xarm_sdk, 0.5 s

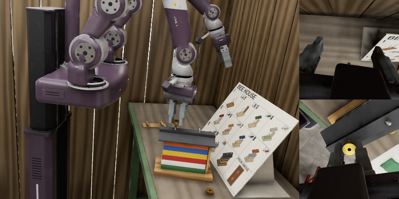R 358 -174 190, 0 1 -100, 94 -33 0, 25. L 552 239 328, 42 4 -91, 11 -99 0, 94. Base. Camera 321 -1108 555, -6 95 -31, 99 9 9
right.set_servo_cartesian([357.6, -174.2, 189.7, 179.9, -0.4, 70.8])
right.set_gripper_position(223)
left.set_servo_cartesian([551.7, 238.6, 328.4, 179.9, -24.9, 6.5])
left.set_gripper_position(847)
base.move(0.0, 0.0, 0.0)

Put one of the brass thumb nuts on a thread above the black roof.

right.set_servo_cartesian([357.1, -174.0, 181.4, 179.8, -0.4, 70.8])
right.set_gripper_position(133)
left.set_servo_cartesian([551.4, 238.7, 328.5, 179.8, -24.9, 6.5])
left.set_gripper_position(850)
base.move(-0.1, -0.1, 0.0)
